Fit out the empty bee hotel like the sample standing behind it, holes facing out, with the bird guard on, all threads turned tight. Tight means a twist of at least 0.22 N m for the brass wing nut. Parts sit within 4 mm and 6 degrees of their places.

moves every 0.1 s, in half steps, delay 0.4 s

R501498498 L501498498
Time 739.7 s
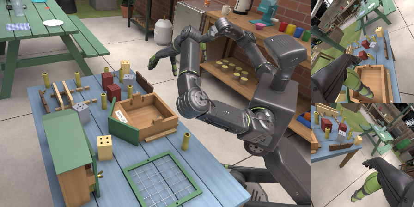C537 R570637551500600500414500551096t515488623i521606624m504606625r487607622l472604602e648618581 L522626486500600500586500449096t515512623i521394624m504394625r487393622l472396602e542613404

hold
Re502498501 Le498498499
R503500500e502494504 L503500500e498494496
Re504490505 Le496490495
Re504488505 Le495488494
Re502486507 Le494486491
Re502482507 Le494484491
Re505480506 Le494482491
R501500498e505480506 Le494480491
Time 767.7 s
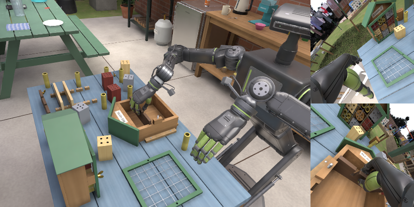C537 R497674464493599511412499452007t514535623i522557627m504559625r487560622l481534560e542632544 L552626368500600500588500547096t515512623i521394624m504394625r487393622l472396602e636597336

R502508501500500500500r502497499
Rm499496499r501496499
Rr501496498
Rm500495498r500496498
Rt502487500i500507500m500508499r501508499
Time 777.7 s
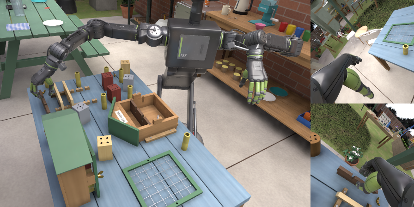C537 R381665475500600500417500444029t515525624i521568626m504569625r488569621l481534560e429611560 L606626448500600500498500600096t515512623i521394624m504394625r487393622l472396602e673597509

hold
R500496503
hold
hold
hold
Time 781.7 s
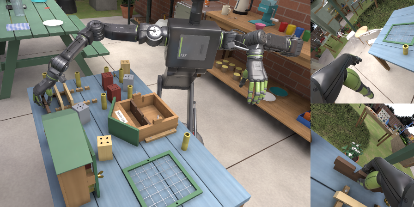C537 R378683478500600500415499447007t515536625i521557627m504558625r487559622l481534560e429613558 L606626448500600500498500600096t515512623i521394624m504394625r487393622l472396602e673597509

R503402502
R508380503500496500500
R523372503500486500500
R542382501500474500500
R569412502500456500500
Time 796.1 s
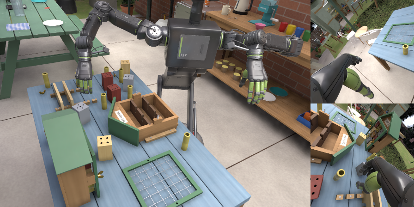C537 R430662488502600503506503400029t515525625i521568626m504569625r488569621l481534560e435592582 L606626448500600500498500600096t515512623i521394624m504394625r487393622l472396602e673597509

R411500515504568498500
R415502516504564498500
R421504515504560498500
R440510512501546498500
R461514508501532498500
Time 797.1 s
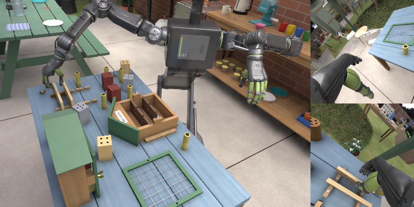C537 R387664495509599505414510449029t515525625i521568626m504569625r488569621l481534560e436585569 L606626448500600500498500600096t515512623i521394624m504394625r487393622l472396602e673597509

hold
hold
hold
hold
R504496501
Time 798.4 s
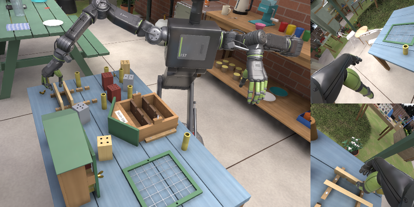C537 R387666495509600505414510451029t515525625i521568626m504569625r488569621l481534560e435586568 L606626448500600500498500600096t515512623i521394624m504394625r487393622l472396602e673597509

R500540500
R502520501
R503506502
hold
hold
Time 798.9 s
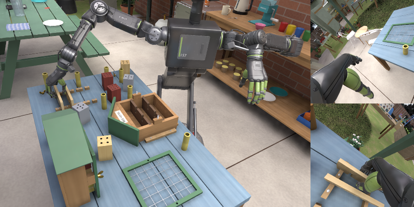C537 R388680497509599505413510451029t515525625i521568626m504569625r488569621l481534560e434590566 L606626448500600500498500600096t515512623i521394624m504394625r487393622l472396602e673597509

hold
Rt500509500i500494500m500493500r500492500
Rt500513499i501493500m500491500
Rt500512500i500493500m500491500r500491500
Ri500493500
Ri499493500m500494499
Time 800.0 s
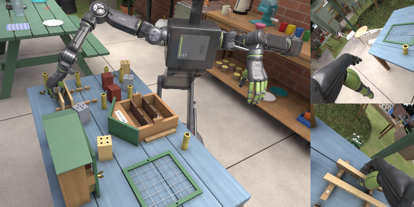C537 R388682497509599505413510451010t515535625i521560627m504560626r488560622l481534560e433591565 L606626448500600500498500600096t515512623i521394624m504394625r487393622l472396602e673597509

Rt501518492m500492495r500498497
hold
R505494504
R505470504
R505440504
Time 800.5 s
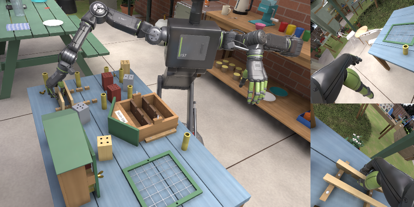C537 R388682497508600505413510451008t515535625i521558627m504558626r487558622l481534560e433591565 L606626448500600500498500600096t515512623i521394624m504394625r487393622l472396602e673597509

R509406502500498500500
R516386499500496500500t500503501m501501501r500502502
R536384492498488499500t500504501r501502503
R560400483498478499500t500507500m501502501e525458527
R588432476500466500500t501511499
R609462469502460501500t502515497m500499500r500499499
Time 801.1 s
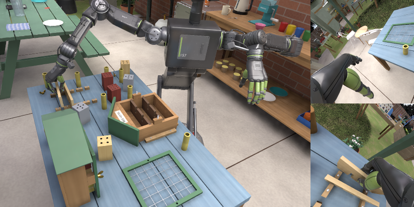C537 R389671497508600505413510451007t515536624i522559627m504558625r487557620l481534560e435586569 L606626448500600500498500600096t515512623i521394624m504394625r487393622l472396602e673597509

R619482465500456500500t503518495r499497497
R622494465501456498500
R621498466500456500500
R621498466498456499500t500502498m499498499r501499501
R622496465498454499500t499501496m499496497e490510480
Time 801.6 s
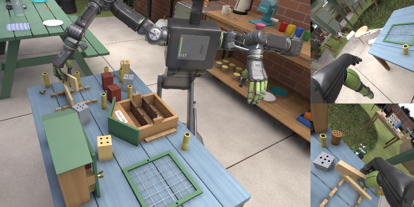C537 R407650492507600507427510432008t514535626i521557627m505560626r488560623l481534560e441576576 L606626448500600500498500600096t515512623i521394624m504394625r487393622l472396602e673597509

R621496466498456499500t498498496m499495496r502499502
R621498466500456500500t499504494m500495496r501498501
R621498466500456500500t501510494m500497498r500499500
R621498466500456497500t502514496i500495499m501499501r499500499e479538439
R620496468500456497500e488526430
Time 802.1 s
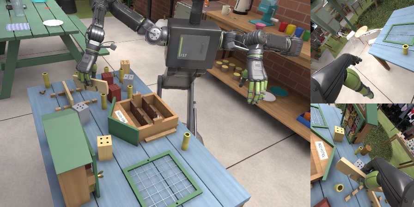C537 R436649483504600509457510410009t515535626i522558627m504559626r487559622l481534560e440577573 L606626448500600500498500600096t515512623i521394624m504394625r487393622l472396602e673597509

R614496469498458499500e502504424
R610496468498460499500e519474422
R613496467498460499500
R617496468498458499500
R606502473498462499500
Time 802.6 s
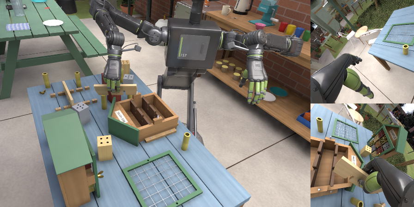C537 R471649473500599510502510401008t514534622i522556627m504558625r488559622l481534560e435584559 L606626448500600500498500600096t515512623i521394624m504394625r487393622l472396602e673597509

R585508477498470499500
R555510484498480499500
R533512490498488499500
R516510495498494499500
R508510499
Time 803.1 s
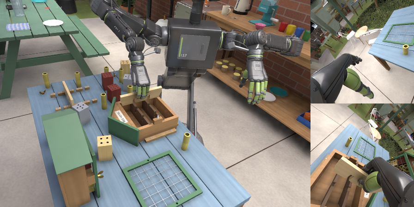C537 R501650464496599510538511408008t514534623i522556627m504558625r487560622l481534560e445574536 L606627448500600500498500600096t515512623i521394624m504394625r487393622l472396602e673597509

R503506500
hold
R499500502
R500500503
R500500503
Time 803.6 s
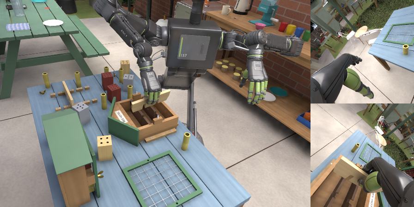C537 R510653462495599509548510413008t514534623i522556627m504558625r487560622l481534560e450572528 L606626448500600500498500600096t515512623i521394624m504394625r487393622l472396602e673597509

hold
hold
hold
hold
hold
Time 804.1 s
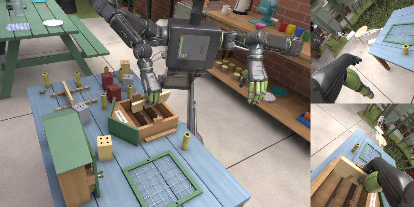C537 R510655462495600509548510413008t514534623i522556627m504558625r487560622l481534560e450572528 L606626448500600500498500600096t515512623i521394624m504394625r487393622l472396602e673597509

hold
R500498503
hold
hold
R499498502
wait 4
R501502506490500497500
R498506509478500496500
R499508512474502495500
R500510513472502494500
R500514513470500493500
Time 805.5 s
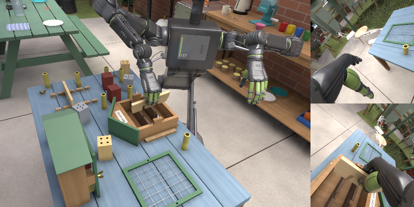C537 R509655461495600508548509413008t514534623i522556627m504558625r487560622l481534560e450573528 L606626448500600500498500600096t515512623i521394624m504394625r487393622l472396602e673597509

R500520510472502494500
R498534506482502497500
R499550502
R500556500497500500500
R500550500
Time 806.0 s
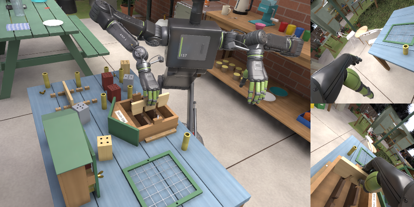C537 R510658463502599483547484413008t514534623i522556627m504558625r487560622l481534560e442581534 L606626448500600500498500600096t515512623i521394624m504394625r487393622l472396602e673597509

R499540502
R500528503
R500516503
Rt502509497m499500500r500498498
Rr500496497
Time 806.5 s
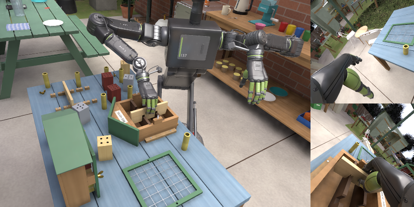C537 R510672463503597477546479414008t514534623i522556627m504558625r487560622l481534560e437596532 L606627448500600500498500600096t515512623i521394624m504394625r487393622l472396602e673597509

Rm499499499r500495497
Rm500497499r501494497
Rt501509497m501496498r501493498
Rm502496498
hold
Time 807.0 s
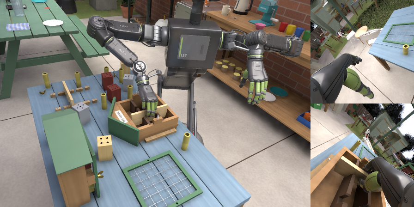C537 R510675463503597477547479414008t515535622i522557627m503559626r487560622l481534560e437599530 L606627448500600500498500600096t515512623i521394624m504394625r487393622l472396602e673597509

hold
R499510504
R498524503502502501500e508500483
R498530503e511502478
R496528505e506504485
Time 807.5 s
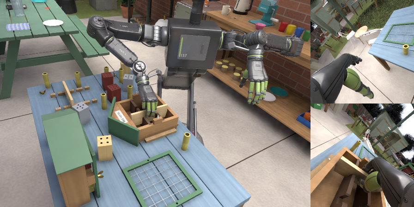C537 R510675463503597477547479414007t515535622i522557627m505558625r487559621l481534560e437599530 L606626448500600500498500600096t515512623i521394624m504394625r487393622l472396602e673597509

R496518505500502500500m498500501r500499500e504508491
Rm497499501e500502497
hold
Rm498497499r500497499
Rt500494500i500507501m498507500r500506500
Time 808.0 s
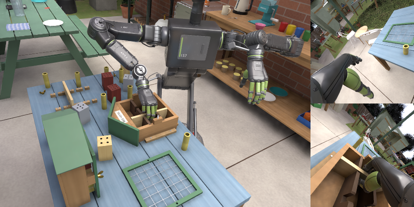C537 R510680463502597478547479414007t515535622i522557627m505559625r488559622l481534560e439599527 L607626448500600500498500600096t515512623i521394624m504394625r487393622l472396602e673597509

Rt501486501i499507501m501508499r501507499
Rt502480502i498508501m503508499r501507499
Rt501490501i499507500m502507499r501507498
Rt500502501i501505500m500502501r500509499
Rt499508500i501500500r499510500
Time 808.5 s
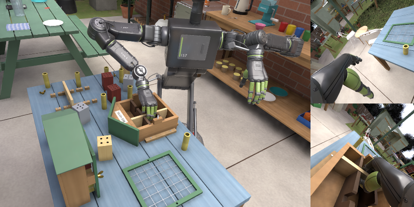C537 R510681464502597478546479414012t515534622i522560628m501562626r488563622l481534560e439599527 L606626448500600500498500600096t515512623i521394624m504394625r487393622l472396602e673597509

Rt499507500i501498500r497507503
Rm500499500r496498502
Rr496492502
Rt500501500r497492502
Rr499491501
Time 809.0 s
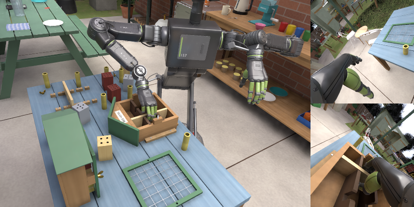C537 R509681464502597478546479414028t515525624i522567628m503569626r488574621l481534560e439600527 L606626448500600500498500600096t515512623i521394624m504394625r487393622l472396602e673597509

Rr501490499
Rr503491497
R494494501r504499498
R497472500r504507498
R499444502
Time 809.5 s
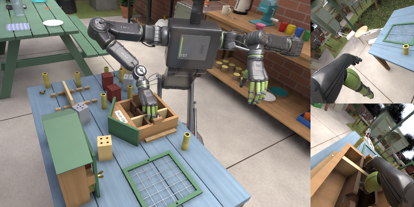C537 R510681464502597478547479414024t515528624i522565628m503568626r485569624l481534560e439599526 L607626448500600500498500600096t515512623i521394624m504394625r487393622l472396602e673597509

R491414506501506498500r501507498e492458544
R479398511501510498500t500499500i500504499r498505500e486462565
R454420521503518500500t500498500i500507499m501499499r497502501e479486577
R428452528506528502500t500497501i499507500m501500499e462548589
R417476530507532500500i499501499r499498501e457628590
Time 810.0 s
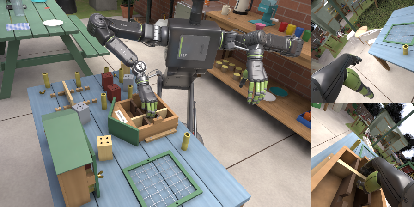C537 R509673463502597478546479413024t515528624i522565628m503569626r490567621l481534560e439596529 L606626448500600500498500600096t515512623i521394624m504394625r487393622l472396602e673597509

R424492530508530499500e470674575
R428500528508528499500e495664556
R421500531507532500500i500499499e513638552
R402500536508540499500e524616558
R389500541508544499500
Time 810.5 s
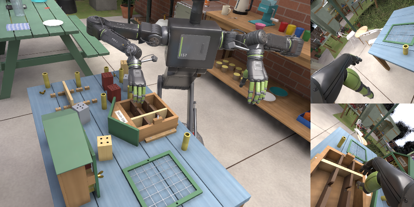C537 R493658469498598481525482405029t515525624i521571627m504569625r487570622l481534560e431605551 L606626448500600500498500600096t515512623i521394624m504394625r487393622l472396602e673596509

R378502545511548498500
R378500545511548498500
R379500544510548497500e518530539
R377500543508550496500e512516537
R377498543508550496500e508506529
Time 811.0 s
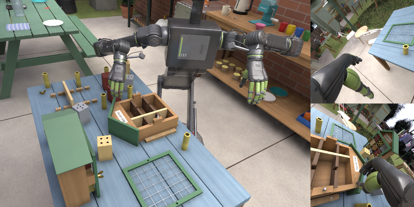C537 R468658478496599489492489401029t515525625i521569626m504569625r487569622l481534560e434642566 L606626448500600500498500600096t515512623i521394624m504394625r487393622l472396602e673597509

R386498541508546496500e505504519
R408498535505536496500
R436498524504526498500
R465496513502516501500
R487496508
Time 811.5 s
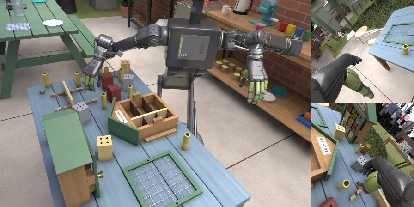C537 R437658489499600498451498413029t515525625i521569626m504569625r487569622l481534560e439650576 L606626448500600500498500600096t515512623i521394624m504394625r487393622l472396602e673597509

R498498503502502501500
hold
hold
hold
hold
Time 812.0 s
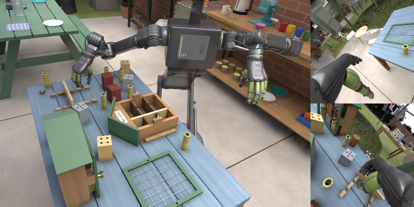C537 R425658493500600500438500422029t515525625i521569626m504569625r487569622l481534560e440651577 L606626448500600500498500600096t515512623i521394624m504394625r487393622l472396602e673597509

hold
R504496501
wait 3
Re496486509
Re490468520
R500496503e487460523
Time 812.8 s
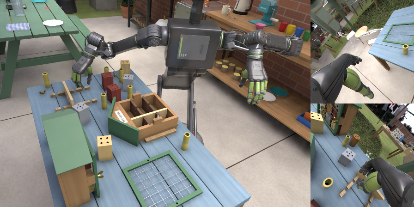C537 R425658493500600500438500422029t515525625i521569626m504569625r487569622l481534560e440651577 L606626448500600500498500600096t515512623i521394624m504394625r487393622l472396602e673597509

Re489460522
Re490458520
Re491458521
Re492458517
R502496501e494460515
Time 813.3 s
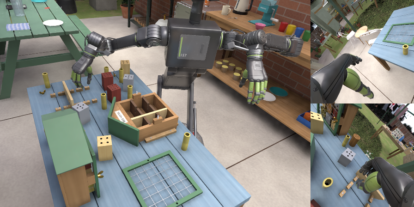C537 R425658493500600500438501422029t515525625i521569626m504569625r487569622l481534560e438645580 L606626448500600500498500600096t515512623i521394624m504394625r487393622l472396602e673597509

Re494460511
Re496462509
hold
Re499488504
R502498501499500502500
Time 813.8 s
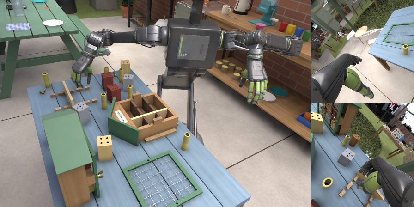C537 R425658493501600500438501422029t515525625i521569626m504569625r487569622l481534560e436634585 L606626448500600500498500600096t515512623i521394624m504394625r487393622l472396602e673597509

R502498501
hold
hold
hold
R504498498
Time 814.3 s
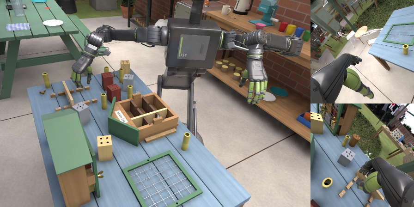C537 R425658493500600500438500421029t515525625i521569626m504569625r487569622l481534560e435628587 L606626448500600500498500600096t515512623i521394624m504394625r487393622l472396602e673597509

R509500494
R513502490500498497500
R515502486498496496500e498512486
R518504483498496496500e498514483
R521506479498494496500e496510482
R527506475499494494500e494506478
R529504472499492494500e495512471
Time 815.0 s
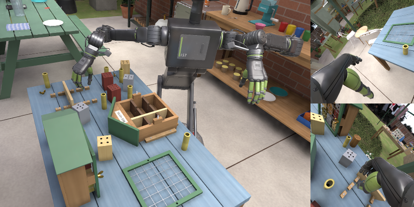C537 R427659492501600500439501421029t515525625i521569626m504569625r487569622l481534560e435628586 L606626448500600500498500600096t515512623i521394624m504394625r487393622l472396602e673597509

R531504469498492496500e495510471
R535504467498492496500e494508468
R538502466498490496500e494506468
R539498465498490496500e495504461
R541496463500490497500e493498460
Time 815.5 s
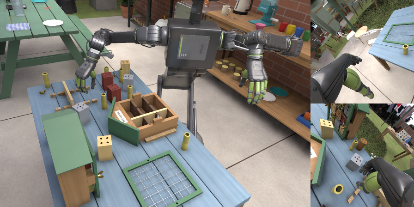C537 R433661485506600499444503417029t515525625i521569626m504569625r487569622l481534560e434631580 L606626448500600500498500600096t515512623i521394624m504394625r487393622l472396602e673597509

R538494463498490499500e495496461
R537490465497488500500e496492459
R535488467499488502500e496490459
R533486470500490503500e496486459
R529482472499492504500e496478462
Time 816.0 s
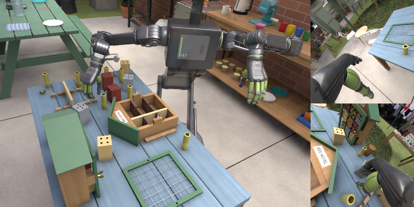C537 R443662475509600499451504413029t515525625i521569626m504569625r487569622l481534560e432632570 L606626448500600500498500600096t515512623i521394624m504394625r487393622l472396602e673597509

R524480475498494506500e496472469
R517478478498496509500e497474470
R509478482500496510500e497472478
R501474486500498510500e499464479
R494474491500500510500e497462490
